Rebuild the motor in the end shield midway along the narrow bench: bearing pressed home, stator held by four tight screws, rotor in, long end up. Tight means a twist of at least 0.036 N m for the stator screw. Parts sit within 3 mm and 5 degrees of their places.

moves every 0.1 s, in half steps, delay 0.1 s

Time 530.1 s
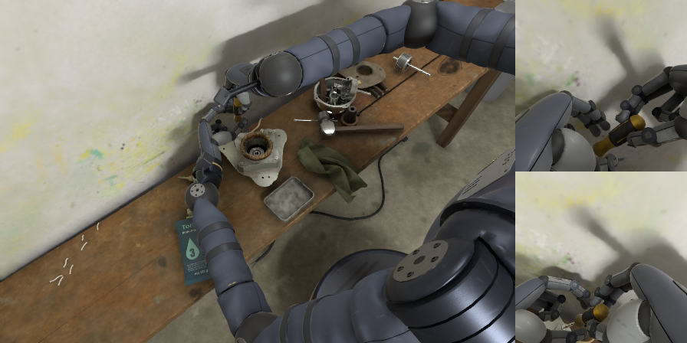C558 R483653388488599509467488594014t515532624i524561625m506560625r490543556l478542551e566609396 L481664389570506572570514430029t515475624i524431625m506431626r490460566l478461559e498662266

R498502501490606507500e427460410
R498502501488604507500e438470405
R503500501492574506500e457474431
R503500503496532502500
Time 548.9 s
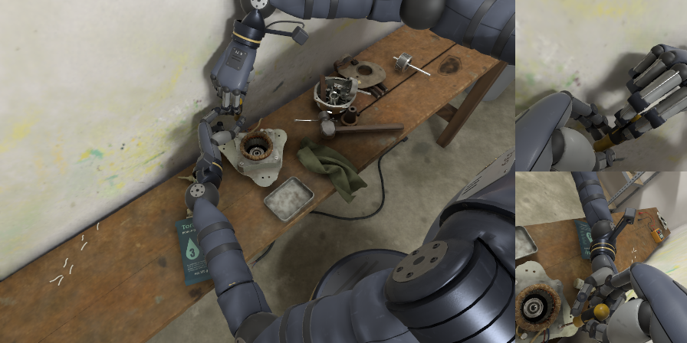C558 R482653389489599510456504410015t515531624i524561625m507560625r490540560l479540555e573604405 L481664389570506572570514430017t515470625i524438626m506437625r490457556l478458551e498662266

Rt501508498r500501497l500500498 Lt500504500i500496500m500496500
Rl500501498 Lt500505500i500493500m500495500r500501502l501502504
Rt501509498 Lt500503500i499495500r500502506l500501503
Rr499501498 Lr500501504l501502506
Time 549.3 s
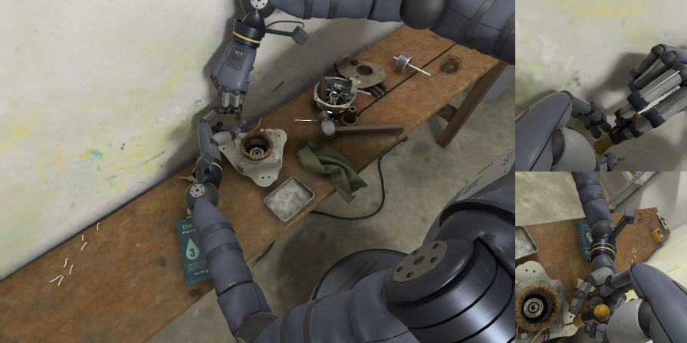C558 R482653389489599510456504410015t515531624i523561625m506560625r490541557l479541552e573604405 L481664389570506572570514430028t515475625i524431626m506432625r490459559l478460553e498662266

Rl500501499 Lr500501503l500501503
Ri499494499r499501499 Lr500500502l500500503
Lr500500502l500500502
Rt501509497i499494498m500496499r500501500 Lr500500502
R501500497t501510497 Lr500500502
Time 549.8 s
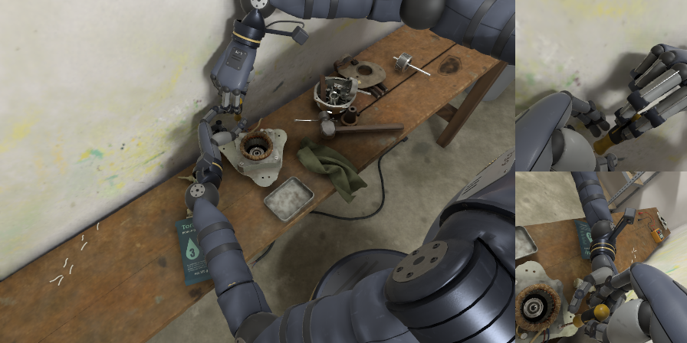C558 R482653389489599510456504410014t515531624i523561626m506560625r490542556l478542551e573604405 L481664389570506572570514430029t515475624i523431626m506432625r490459563l478460558e498662266

R503500497498506501500 Lr500500502l501500501
R504502500495538504500 Lr500500502
R503502503492574508500
R506502504491584508500e561484546 Lr500501501l500501501
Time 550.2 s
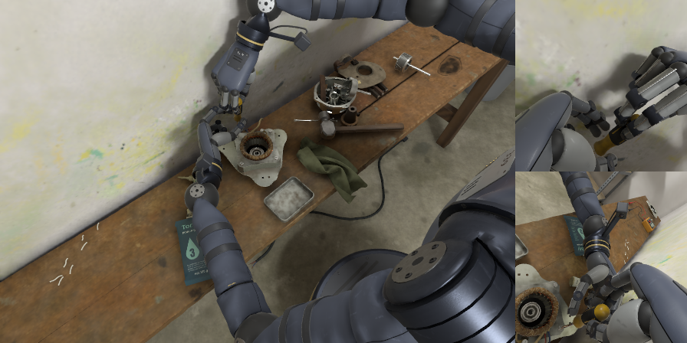C558 R483653389489599510433500425014t515531624i523561625m506560625r490543556l478542551e580604410 L481664389570506572570514430029t515475624i523431626m506432625r490459565l479460559e498662266

R505502502491576508500
R502502499492572508500e528478520
R501504497492572506500e517508510
R503504497490572507500e512542502
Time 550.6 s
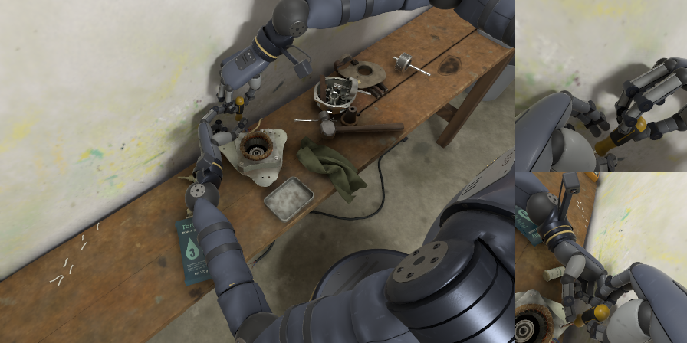C558 R484653389489599510404493471014t515531624i523561625m506560625r490543556l478542551e587601415 L481664389570506572570514430029t515475624i523431626m506432625r490460566l478461560e498663266

R502504499491576508500
R500504500492584508500
R497504499491592508500
R497504497491600508500
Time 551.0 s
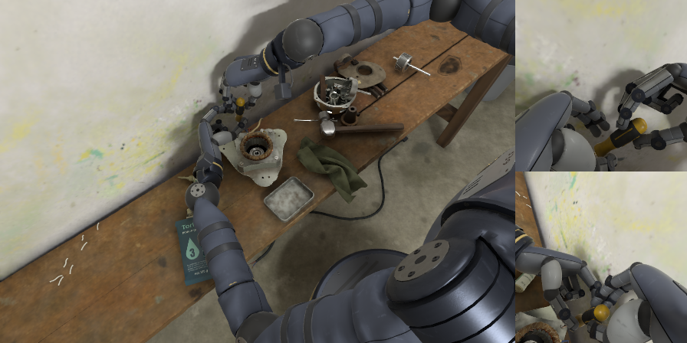C558 R484653388489599509406486531014t515531624i523561625m506560625r490543556l478542551e585608413 L481663389570506572570514430029t515475624i523431626m506432625r490460566l478461560e498662266

R497502497491604508500
R497502499489604509500e428520437
R497504499489604509500e425502432
R498504496488604507500e424472430
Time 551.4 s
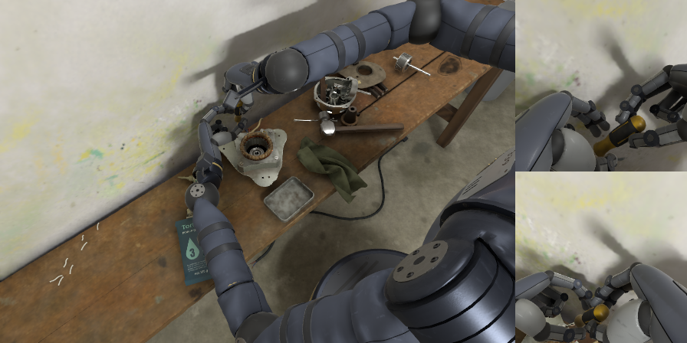C558 R483653388488599509454486588014t515531624i523561625m506560625r490543556l478542551e571612401 L481664389570506572570514430029t515475624i523431626m506432625r490460566l478461560e498662266

R499504498490606507500e422462420
R498502501490606507500e428464413
R498502501488600507500e436466412
R501502502493566503500
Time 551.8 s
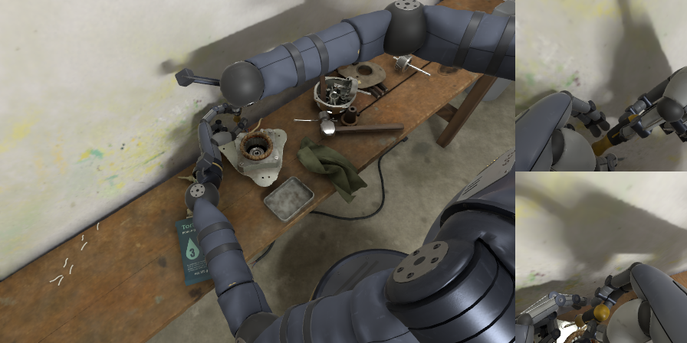C558 R482653388488599510528494596014t515531624i523561625m506560625r490543556l478542551e557604384 L481664389570506572570514430029t515475624i523431626m506432625r490460566l478461560e498662266

R504500505496526502500
hold
hold
R500502500499500498500
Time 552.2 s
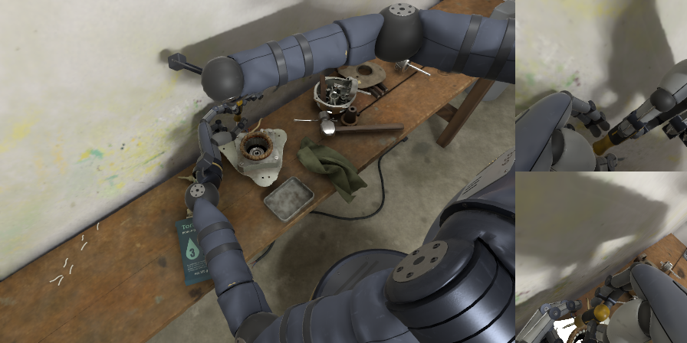C558 R483653389488599510539496592014t514531624i523561625m506560625r490543556l478542551e556603382 L481664389570506572570514430029t515475624i523431626m506432625r490460566l478461560e498662266

hold
hold
Lt500496500i500504500m500503501
Lt500494500i500506500m500504501
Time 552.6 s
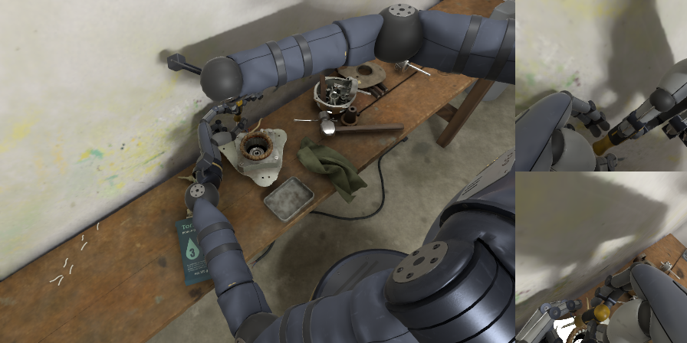C558 R483653389489599510539496592014t514531624i523561625m506560625r490543556l478542551e555603381 L481663389570506572570514430027t515474624i523432626m506432625r490460566l478461560e498662266

Li500506500m500505500
Lt500495500i500506500m500506500
Lt500501500i500506500m500506500
Lt500501500i500506500m500506500
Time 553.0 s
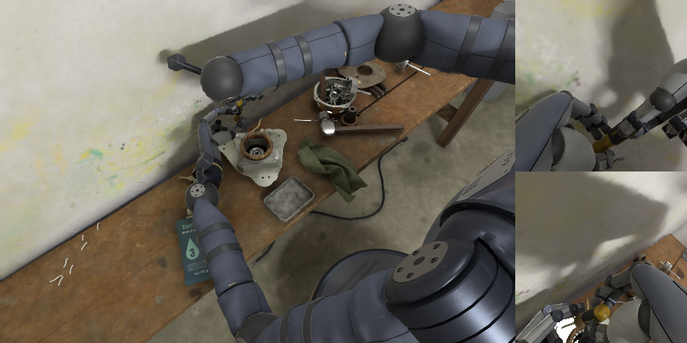C558 R483653389489599510539495592014t514531624i523561625m506560625r490543556l478542551e555603381 L481663389570506572570514430016t515470625i524439626m506439626r490460566l478461560e498662266

Lt500497499i500502499m500501499
Lt501491498i500502499m500502498r500500499l501499499
Lt501486497i499504498m500504498r500500497l501500497
Lt501486496i499506498m499506497
Lr500500497l501500497
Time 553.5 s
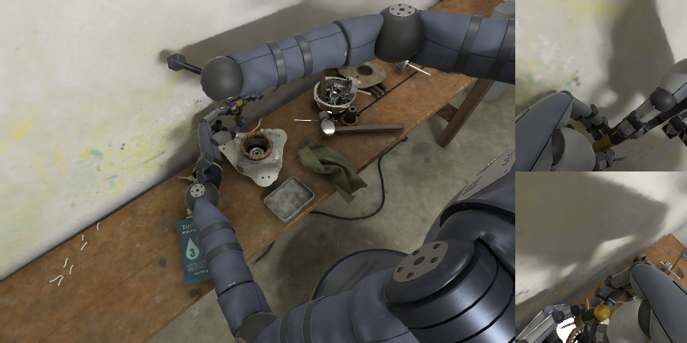C558 R483653389489599510539496592014t515531624i523561625m506560625r490543556l478542551e555603381 L481664389570506571570514430014t515469624i524440626m507439626r490460563l479461557e498662266

Rt502508498i500496499 Lr500500497l501499497
Rt501503499i500498499m500499499 Lm500506498
Rt500499500i500501500m500501500 Lr500500497l500500498
Rt500498500i499502500m500502500 Lr500499497l500500498
Rt500497500i499503500m500504500
